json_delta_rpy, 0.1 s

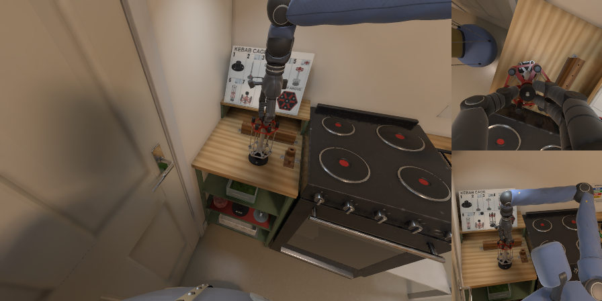R 738 -67 250, 0 0 -100, 99 12 0, 25, tips 0 -26 176, 15 20 177, -15 23 178. Base. Camera 137 8 655, 69 10 -71, 15 -99 0

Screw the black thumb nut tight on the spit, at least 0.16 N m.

{"arm": {"position": {"x": 0.6, "y": -0.5, "z": 0.3}, "rotation": {"roll": 0.0, "pitch": 0.0, "yaw": 10.0}, "grip": 0.19}}
